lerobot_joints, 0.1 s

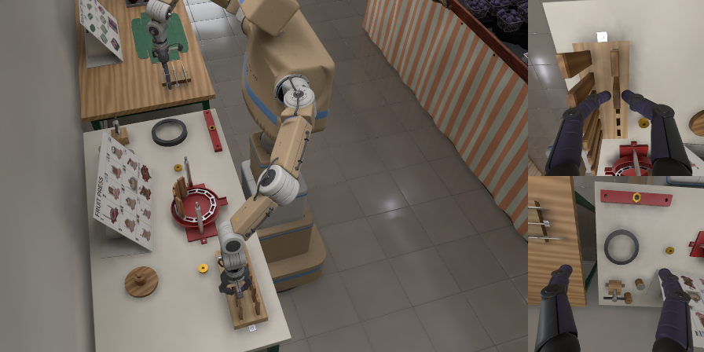R joints 119 45 -128 106 -68 14 57, 380 -348 314, 0 0 -100, 0 100 0, 126, tips 0 -74 146, 0 74 147. L joints 79 62 -122 58 -51 16 -88, 331 601 129, -1 0 -100, 100 -1 -1, 15, tips 0 16 146, 0 -15 147. Torso joints 659. Base. Camera 456 1266 1537, -20 -61 -77, -96 29 1
{"right_j1.pos": 118.7, "right_j2.pos": 45.0, "right_j3.pos": -128.0, "right_j4.pos": 106.3, "right_j5.pos": -68.3, "right_j6.pos": 14.2, "right_j7.pos": 57.4, "right_grip.pos": 100, "right_thumb_x.pos": 0.0, "right_thumb_y.pos": -74.4, "right_thumb_z.pos": 146.1, "right_index_x.pos": 0.0, "right_index_y.pos": 73.7, "right_index_z.pos": 146.7, "left_j1.pos": 78.8, "left_j2.pos": 62.1, "left_j3.pos": -122.0, "left_j4.pos": 57.6, "left_j5.pos": -50.6, "left_j6.pos": 16.5, "left_j7.pos": -87.7, "left_grip.pos": 12, "left_thumb_x.pos": 0.0, "left_thumb_y.pos": 16.4, "left_thumb_z.pos": 145.7, "left_index_x.pos": 0.0, "left_index_y.pos": -15.1, "left_index_z.pos": 146.6, "t1.pos": 659.0, "forward.pos": 0.0, "left.pos": 0.0, "turn_left.pos": 0.0}

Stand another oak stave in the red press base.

{"right_j1.pos": 118.7, "right_j2.pos": 45.0, "right_j3.pos": -128.0, "right_j4.pos": 106.4, "right_j5.pos": -68.3, "right_j6.pos": 14.2, "right_j7.pos": 57.5, "right_grip.pos": 100, "right_thumb_x.pos": 0.0, "right_thumb_y.pos": -74.4, "right_thumb_z.pos": 146.1, "right_index_x.pos": 0.0, "right_index_y.pos": 73.6, "right_index_z.pos": 146.8, "left_j1.pos": 78.5, "left_j2.pos": 61.9, "left_j3.pos": -121.9, "left_j4.pos": 57.3, "left_j5.pos": -50.2, "left_j6.pos": 16.5, "left_j7.pos": -87.7, "left_grip.pos": 5, "left_thumb_x.pos": 0.0, "left_thumb_y.pos": 12.3, "left_thumb_z.pos": 145.7, "left_index_x.pos": 0.0, "left_index_y.pos": -10.0, "left_index_z.pos": 146.6, "t1.pos": 659.0, "forward.pos": 0.2, "left.pos": -0.1, "turn_left.pos": 0.0}
